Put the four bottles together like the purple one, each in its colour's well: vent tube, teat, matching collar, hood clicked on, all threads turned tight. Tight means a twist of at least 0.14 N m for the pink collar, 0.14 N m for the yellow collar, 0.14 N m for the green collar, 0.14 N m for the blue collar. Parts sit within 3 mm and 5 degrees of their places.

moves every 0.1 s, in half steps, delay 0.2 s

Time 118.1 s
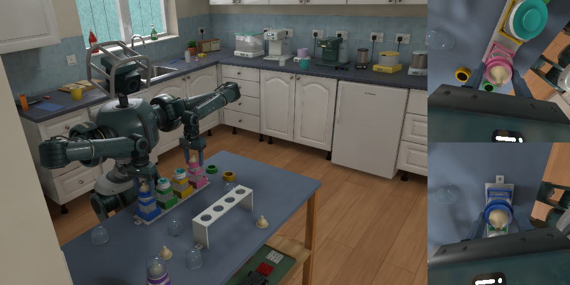C525 R421691546500600499409501541057e371617495 L468690600500600500411500545057e514627659

R500500500499502499500
R500498500499494499500 L500498500500494500500
R500498500500456500500 L501500499500456500500
R500500500501416501500 L501500499499416499500
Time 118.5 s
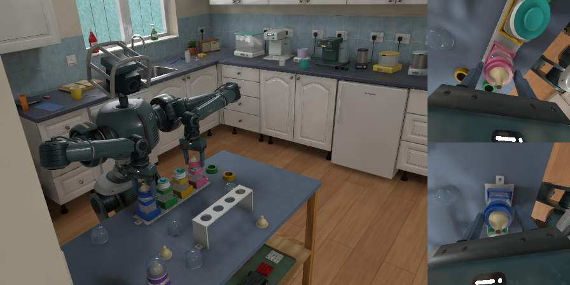C525 R421691546501600498409501541067e370618495 L468691601500600500410500544067e514628659

R500502500500400500500 L500500500499400499500e496486499
R503500500500396500500 L500500500500398500500
R500500500499396501500e501506499 L500500500500398500500
R500500500499396501500 L500500500499398499500e496486499
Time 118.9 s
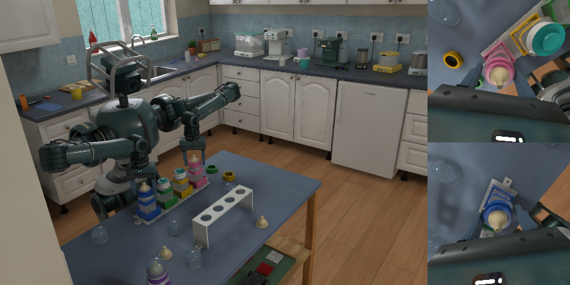C525 R421691546501600499402501480067e370621493 L468691600500600500401500484067e513626659

R499500501499396501500 L500500500499400499500
R500500500500396500500 L500500500499398499500
R500500500501396501500 L500502500500398500500e497490500
R500500500500396503500e501508499 L500500500500398500500
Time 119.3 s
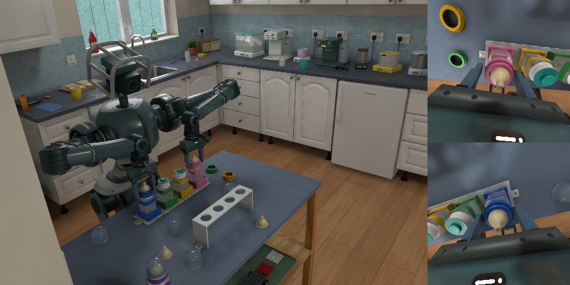C525 R421691546501600498438499422067e371622493 L468691600501600500433501426067e513624659

R500500500499396501500 L500498500499398499500
R500500500500396500500 L500500500497398500500e494484503
R500500500500396500500 L500500500497398500500
R500500500500396500500e500504500 L500500500500398500500
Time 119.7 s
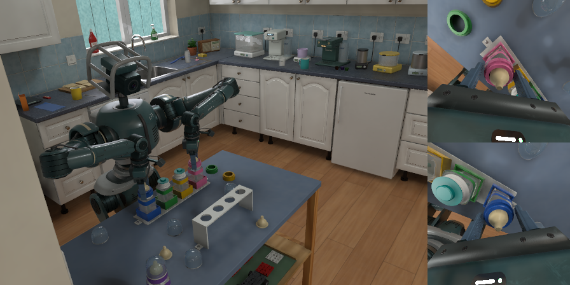C525 R421691546501600499522498402067e371626492 L468691600500600500514500401067e512620659

R500500500499398501500 L500500500500400500500
R500500500499396501500 L500500500500398500500e496486499
R500500500500396500500 L500500500500398500500
R500500500501396501500 L499500499499398499500
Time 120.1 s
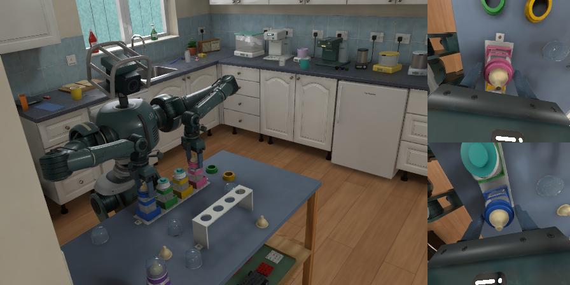C525 R421691546501600498585498447067e371627492 L468691600500600500580500439067e511618659

R500500500500396503500e501508499 L500500500499398499500e493484499
R500500500499396501500 L500500500499398501500
R500500500500396500500 L500500500499398501500e493484502
R500500500500396500500 L500500500499398499500
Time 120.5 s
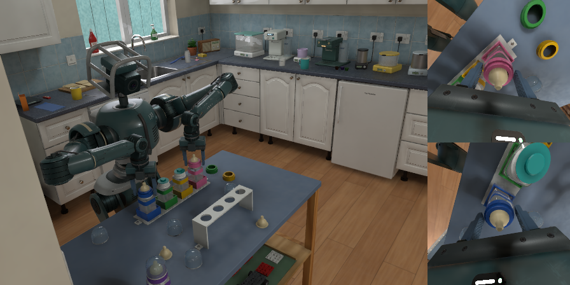C525 R421691546501600499597500523067e371630491 L468691600501600500599499512067e510615659

R500500500499396501500e501502499 L500500500499398499500
R500500500499396501500 L500500500499398501500e492482500
R501498501500396500500 L500500500499400501500
R500500500500400500500 L500500500500404500500
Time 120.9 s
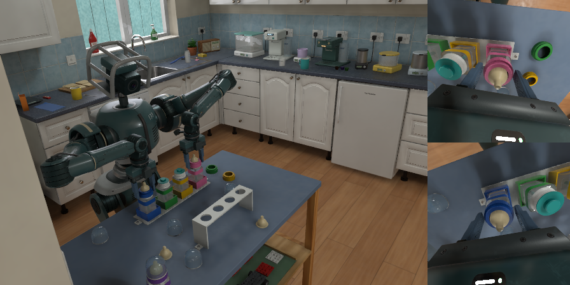C525 R421691545501600499560500580067e371631491 L468691600501600500569500572067e508612659

R500502500499418501500 L500500500500420500500
R500500500499440501487 L500500500500440500487e492486500
R500498500500462500500 L500500500500462500500
R500500500500480500500 L500498500500478500500
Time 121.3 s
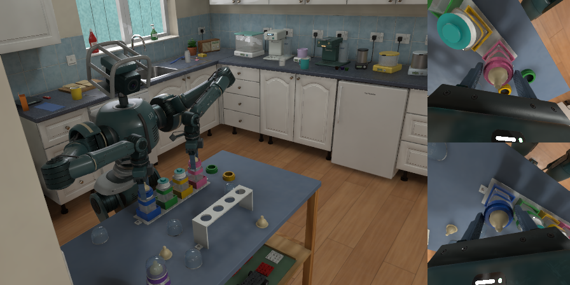C525 R421691546501600499486501599067e371633491 L468691600500600500500500600067e506608659

R500500500500490500500
L500500500
R500500500500500500495 L500500500500500500495
hold
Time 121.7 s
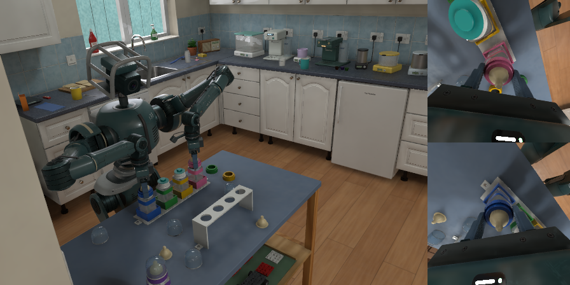C525 R421691546501600499471501596058e371634490 L468691600500600500485500599058e506607659

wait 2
R500500500500524500500e497490500 L500502500500522500500
R500502500500548500500 L500502500500548500500
R500502500500572500500 L500500500500572500500
R500502500500592500500 L500500500500590500500e507514501
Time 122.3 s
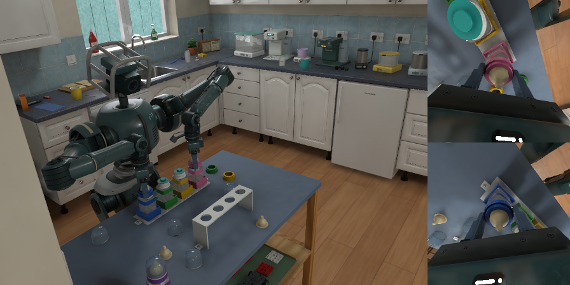C525 R421691546501600499479501598058e371633491 L468691600500600500492500600058e506608659

R500502500501600499500 L500502500500598500500
R500502500500600497500 L500502500501598499500
R500504500500600500500e499490501 L500502500501598499500e507514498
R501504499500602500500 L501502501501600501500
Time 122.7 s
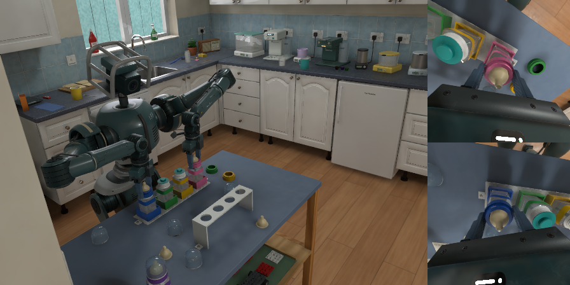C525 R421691546501600499542500591058e371632491 L468691600500600500553501585058e508611659

R500504500501602499500 L501502501503600500500
R500502500500602497500 L501502501501600499500e506510497
R500504500500602497500 L501502501501600499500
R501504499501602499500e497490503 L501502501501600499500
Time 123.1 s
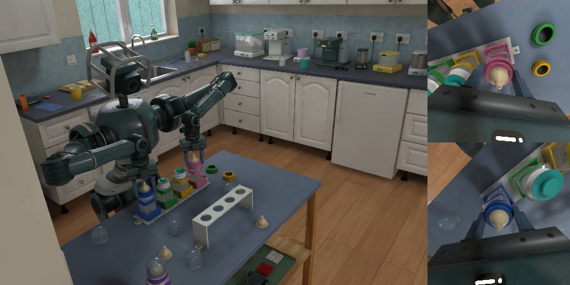C525 R421691546501600499593500536058e371630491 L468691600499600499597501525058e510615660

R501504499501600499500 L501502501501598499500
R501504499499602499500 L501502501501598499500e503510497
R501504499499602499500 L501502501501598499500
R500502497500602497500 L501502501501600499500
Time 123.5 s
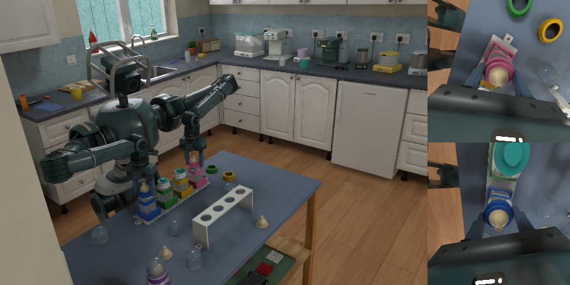C525 R421691546500600499588499452058e371627492 L468691600499600499583500444058e511619660

R500502497500602497500e497488503 L501502501503600497500e503508497
R501504499499600499500 L501502501503598497500
R501504499499602499500 L501502501501600499500
R500502497499602499500 L503502500503600500500e504510498
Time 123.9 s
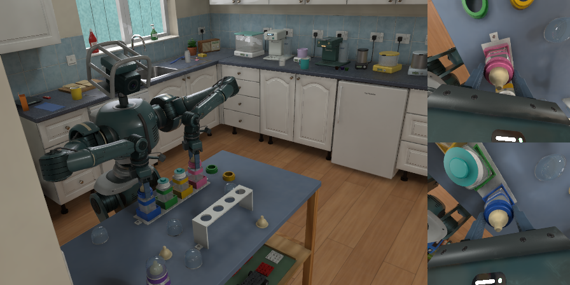C525 R421691546501600500529500404058e370625492 L468692600500600499522499402058e512621659

R500502497499600499500 L503502500501600499500
R500502497497600500500e503488503 L501502501501600499500
R500502497497602500500 L501502501501600499500
R500502497497602500500e502484504 L501502501501598499500e501506496
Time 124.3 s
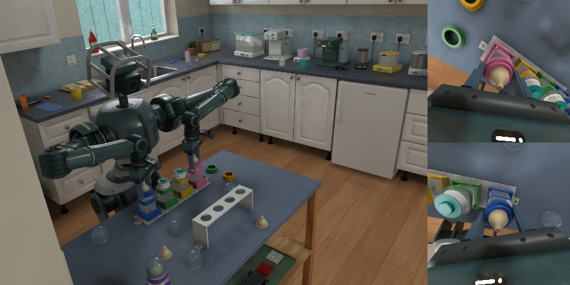C525 R421691546501600500455501411058e370624493 L468692600499600499448499414058e513624660

R499502499500602500500 L501500501501598499500
R499502499500602500500 L503500500501600499500
R499502499500600500500e503484506 L503500500503600497500e501506496
R500502500500596500500 L501500501501596499500
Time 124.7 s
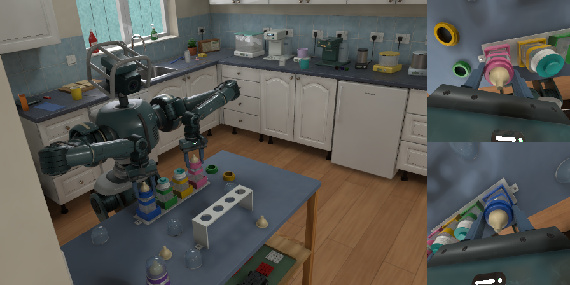C525 R421691546502600499405501469058e370621493 L468692600499600499404499473059e514627660

R501500499500574500500 L501500501501572499500
R501500499500544500500 L501500499500542497506
R500500497500522500500 L501500499500520497505
R500500500
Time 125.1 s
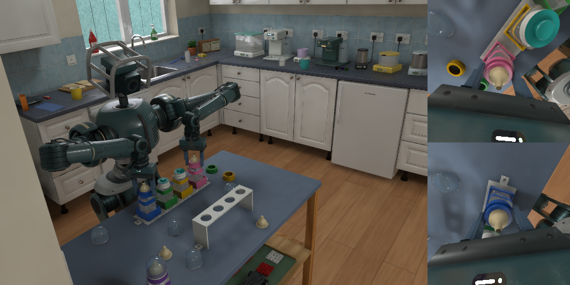C525 R421692546501600499403501526059e371619494 L468692600499600500404499530058e514628659

L501500501500506500500
hold
hold
hold
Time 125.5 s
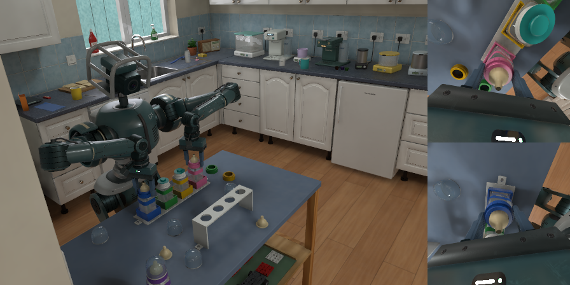C525 R421692545500600499405501531058e371619494 L468692600499600500406500534058e514628659

R500500500501502499512 L503500500501522499500
L503500500501538499500e500496497
L501500499499530499500
R501498501
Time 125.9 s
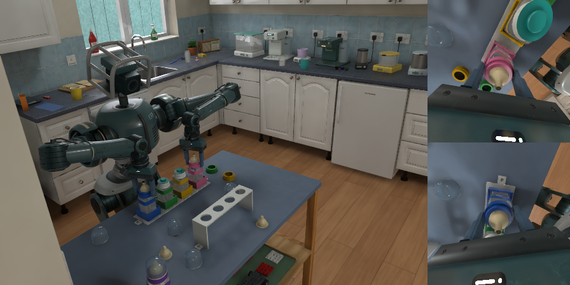C525 R421692546501600499405501532069e370619494 L468692601499600500411499546059e514628659

R501488501
R500474500
R500456500
R500440500
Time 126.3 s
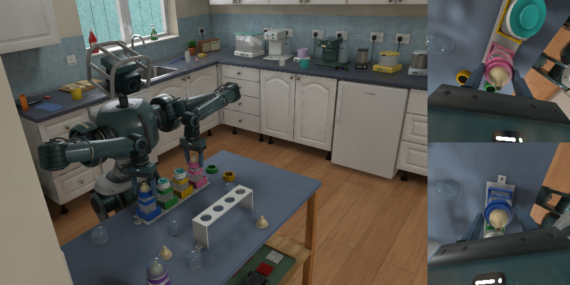C525 R421689546501600499405501532070e369618494 L468692600500600500414500550058e514628659

R500440497
R501452490500500500506
R500474467503500500500
R494496444e450522493
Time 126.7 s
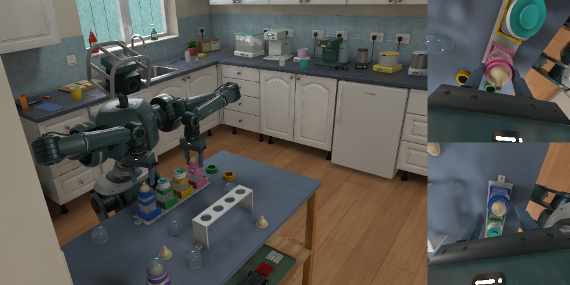C525 R421678545501600499405502532070e366615496 L468692600500600500414500550058e514628659

R481516426504500498500e427538491
R468528420
R455534422503500500500
R445538429503498500500
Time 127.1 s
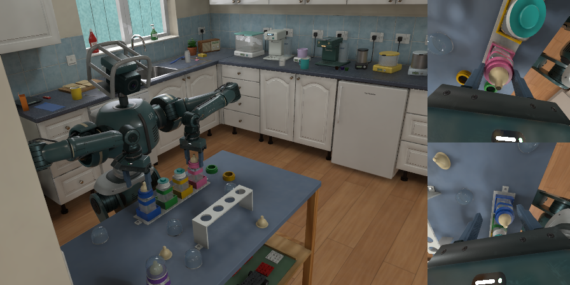C525 R418678532502600502405501532076e355619494 L468692600500600500414500550058e514628660

R436538440503498497500
R425538449501500499500
R419538459503500500500
R416538470503500500500
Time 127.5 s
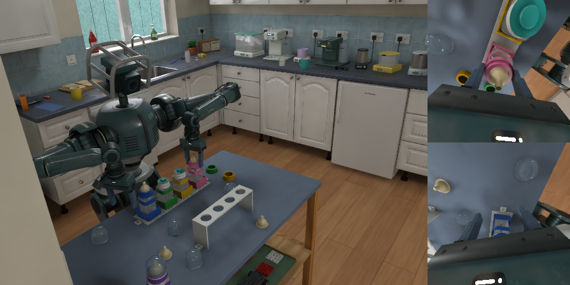C525 R403687516503600505405502532076e328637498 L468692600500600500414500550058e514628660

R420536484503500500500
R428534497503500500500
R446532503e446546554
R465530506503500500500
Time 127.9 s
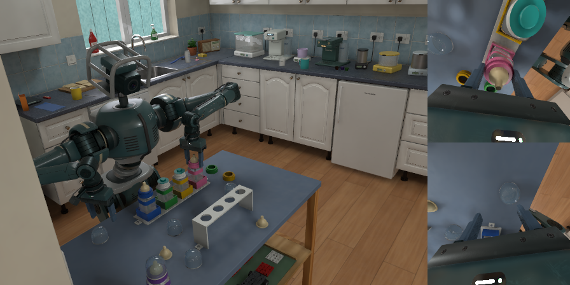C525 R387694512504600507405502532076e313647508 L468692600500600500414500550058e514628660

R485522505
R496516502
hold
R501502499
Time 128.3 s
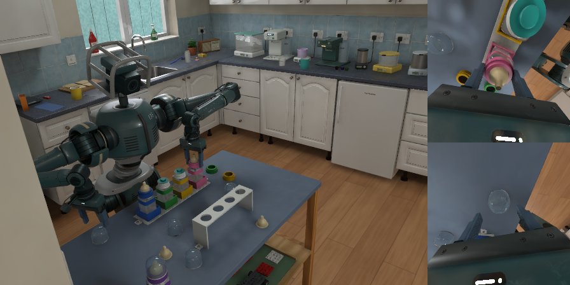C525 R381700513505600509405502532076e305655517 L468692600500600500414500550058e514628660

hold
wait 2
R499524504 L501500499500502500512
R499548507
R500556506
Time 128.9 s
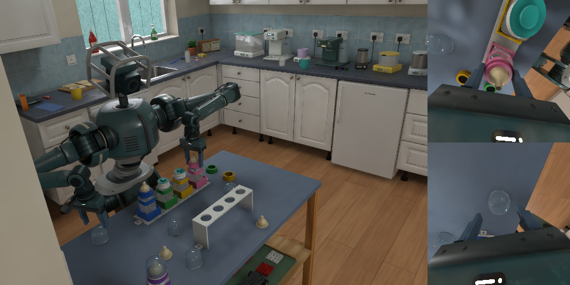C525 R381701513504600508405502532076e304654517 L468692600500600500414500550058e514628659

R500552503
R500538500e500504500 L499492501
R499522499499500501475 L499480501
R499512499 L500464500
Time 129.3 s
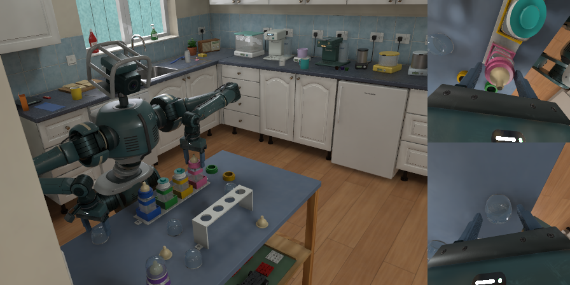C525 R381713514504600509405501532076e304654518 L468692600500600500414500551070e514628660

R500506500 L500450500
R500504500 L500442500500498500500
R500502500 L501442499501494499500e490468505
L508452494500482500500e490472505
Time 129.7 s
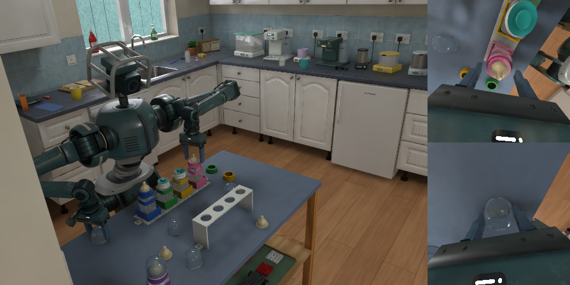C525 R381715514504600508405501531056e305654517 L468682600500600500414500551070e513623661

L519464488500470500506e495484506
L539480478500466500500e497494503
L552492469500464500500e500500497
L565502461500464500500e502506491
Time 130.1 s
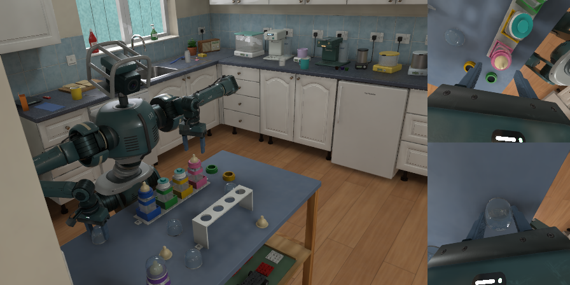C525 R381715514504600508405501532054e305653517 L470673599500600500408500539075e511619662

L570514458500466500500e504510487
L571520457500466500500e505512483
L570524458499464499500e505512477
L567530458499464499500e506514478
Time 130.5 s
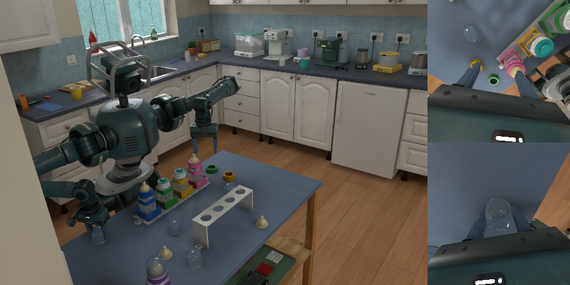C525 R381715514504600508405501532054e305654517 L484674591500600500401500513076e512621661

L565540461499464499500e506516473
L556554467501466499500
L545562474500466500500
L532564480499464499500
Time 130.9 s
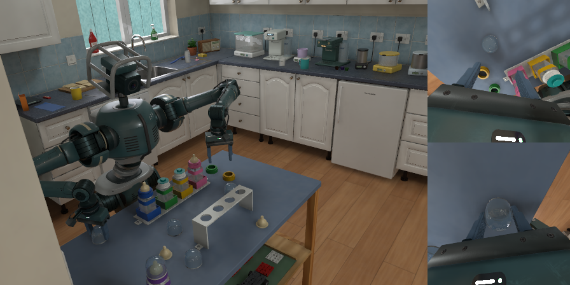C525 R381715514504600508405501532054e305654517 L499680582500600500401500485076e513624656

L519562488499464499500
L508552494499470499500
L504540498499474499500e501508493
L501526499
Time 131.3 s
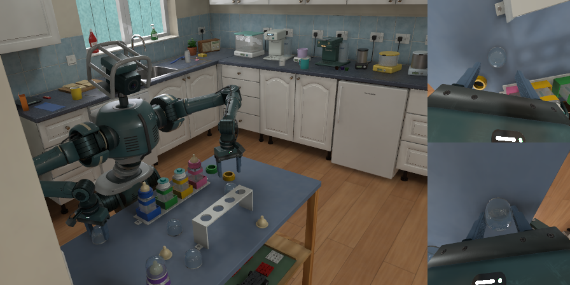C525 R381715514504600508405501532054e305654517 L506696577499600500410500456076e515631651

L500514500500496500500
L500506500
L500502500
hold
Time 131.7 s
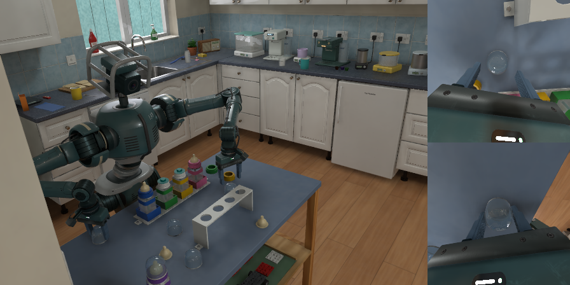C525 R381715514504600508405501532054e305654517 L507701577500600500414500448076e515631651

hold
hold
R500492500 L499522504
R500480500501498499500 L498546509
R501460501500486500500 L499556507
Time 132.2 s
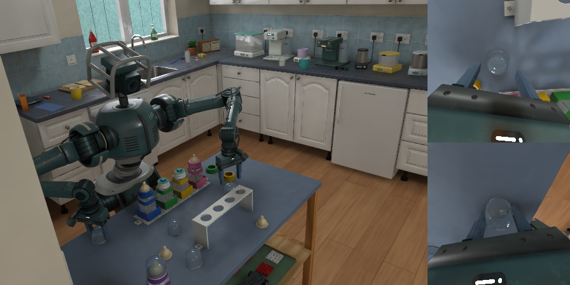C525 R381715514504600508405501532054e305654517 L506703578500600500414500448076e515632651

R504442504500472500500 L500552503
R510426509500464500500 L500538500
R515418513500464500500 L500522500500500500475
R524418519500464500500 L500514500
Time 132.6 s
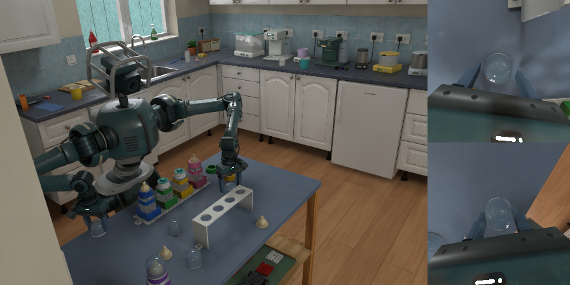C525 R382702515502600509401501514054e306653515 L506714578500600500414500448076e516638650

R533422527500464500500 L501508499
R543430533501464501500
R550440540501464501500
R556448545500464500500
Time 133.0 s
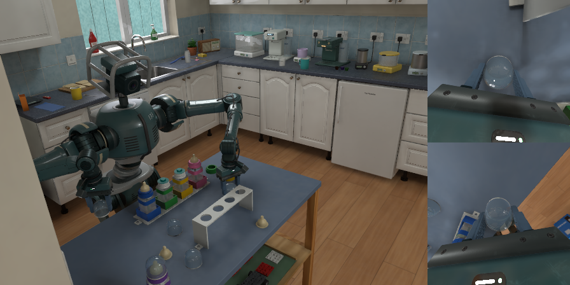C525 R388685520500600509401501486054e316645506 L506716578500600500414500448055e516639650

R560456546500464500500e587428460
R563462549500464500500e595424470
R566468552500464500500e598430478
R566470552501464499500e600440488
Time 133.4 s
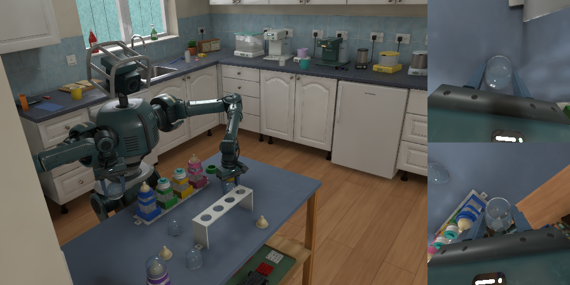C525 R402675531496600507409500459054e336629496 L506716578500600500414500448053e516638650

R563470549501464499500e598448496
R556478545500464500500e589456503
R549486539500464500500
R537498528501468499500
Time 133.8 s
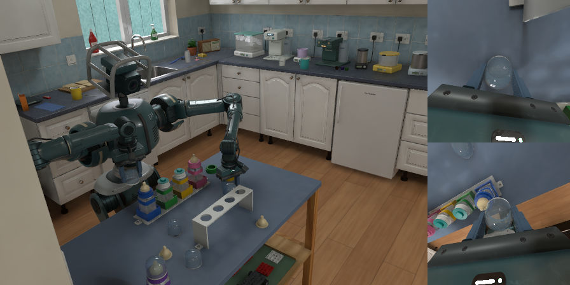C525 R414669540495600506422500438054e353619495 L506716578500600500414500448053e516639650

R525512517501474499500
R512516508500484500500
R501514501
R499508499
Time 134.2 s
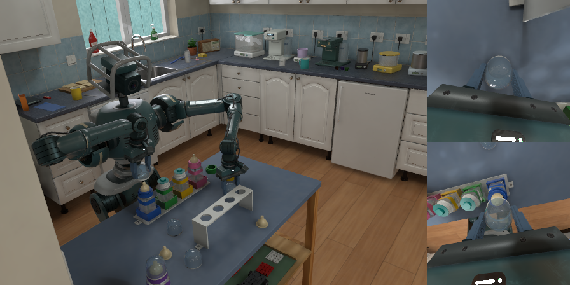C525 R421670546493600505438500422054e368615496 L506716578500600500414500448053e516639650

hold
hold
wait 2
R499516501501500499500 L500490500
R500532503 L499474501500498500500
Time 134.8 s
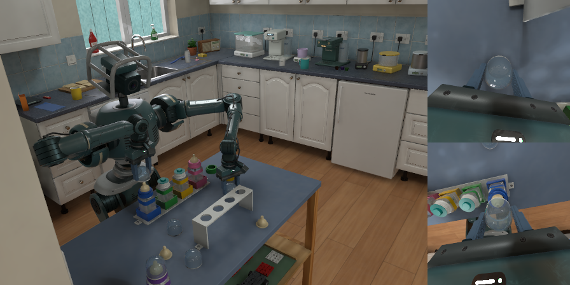C525 R421671546493600505438500421054e368615495 L506716578500600500414500448053e516639650

R499538501 L499450501499486499500e496470507
R500536500 L496432502499476499500
R500530500 L486418506500472500500
R500528500 L478410512501470501500
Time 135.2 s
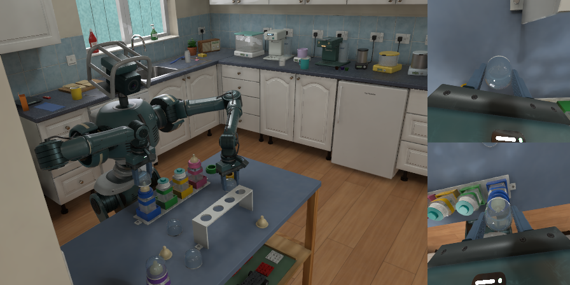C525 R421679546494600506438500421055e369619494 L506706579501600499420500440053e515633652

R500522500 L470410519501470501500
R500516500 L460416523500472500500e488456522
R500510500 L446424530500472500500e487456523
R500504500501500501510 L439434534500472500500e487464523
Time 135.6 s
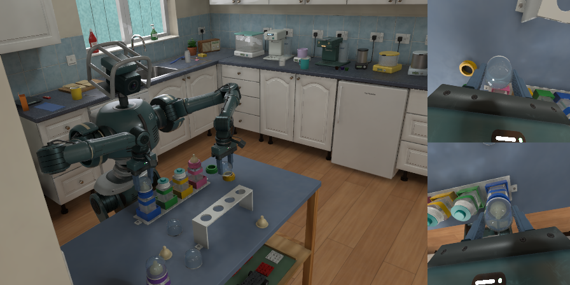C525 R421684546494600506438501421057e369621493 L499686582500600500435500424053e513625656

R500500500501500501490 L433444539500470500500e487468523
R500498500500504500497 L428450540501470501500e487468520
R500500500500516500500 L426456541500472503500e485468519
R500500500500528500500 L427462539499472501500
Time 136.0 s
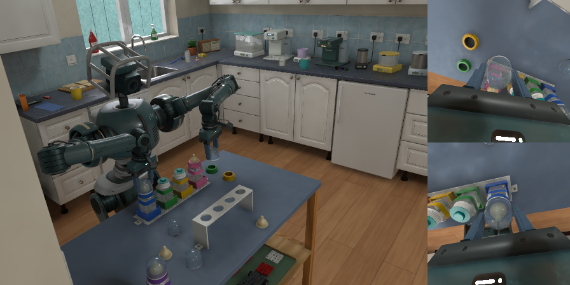C525 R421684546493600506437501422058e370621493 L485673591501600500454500411053e510617662

R500500500500536500509 L435476536500470500500
R500502500500538500500 L449492529501472501500
R500502500500536500500e492490503 L465510517500474503500
R500502500500536500500 L479524511501478501500
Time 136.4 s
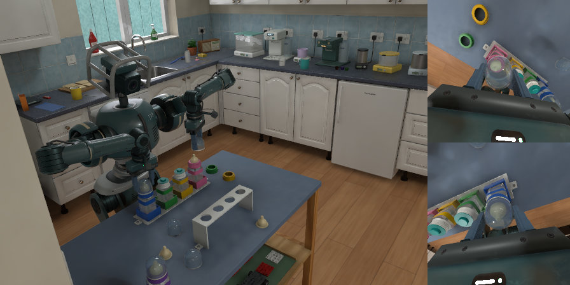C525 R421684546495600508420501440058e368621493 L471667599501600499474500403053e507611665

R500504500500536500500 L492524506501488501500
R500506500500536500500 L497516500
R500506500500536500500 L501508499
R500508500500536500500 L501502499500500500500
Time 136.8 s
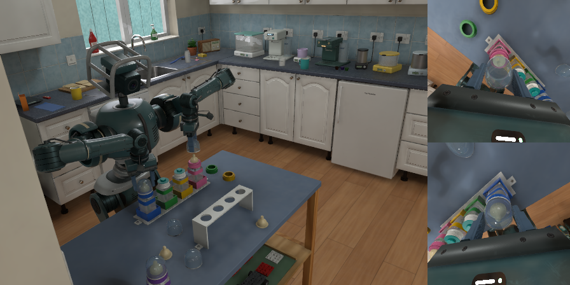C525 R421684546498600509407501465059e366619494 L468671600500600500484500401053e508612664

R500508500500536500500
R500508500500534500490
R499508499500526500500 L500500500
R499508499501516501500
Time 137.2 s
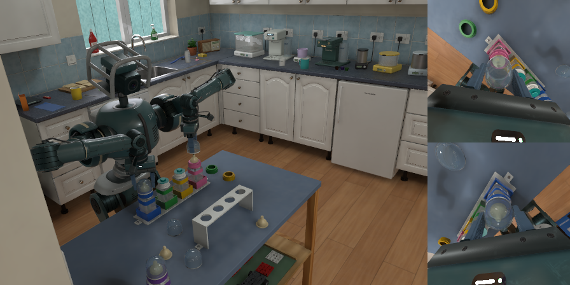C525 R421684546501600509400501491059e364619494 L468672600500600500485500401053e508612664

R499508499501508501500
hold
hold
hold
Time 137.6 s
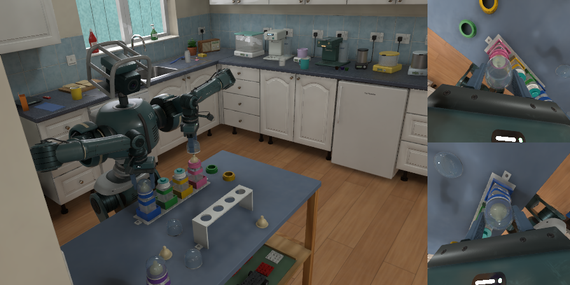C525 R421684546501600510400501499058e364619494 L468672600500600500484500401053e508612664

hold
R499512499 L499514499
R499516499 L496530499e503504494
R499522499 L497536497e505506494
R497528500 L500532497e507510495
R497532500 L501530499e507512495
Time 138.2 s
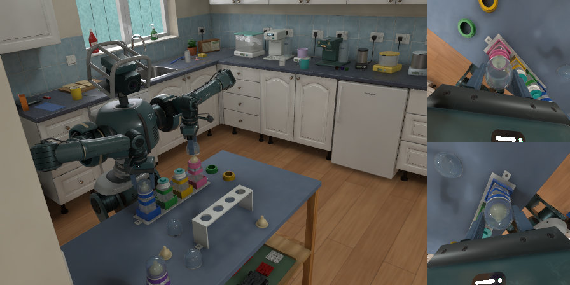C525 R421685546501600510400501499058e364619494 L467675601500600500484500401053e508613663

R499530499499498501500 L501528499e505512494
R499528499 L501522499500500500505e504508498
R499524499 L501516499
R499512499
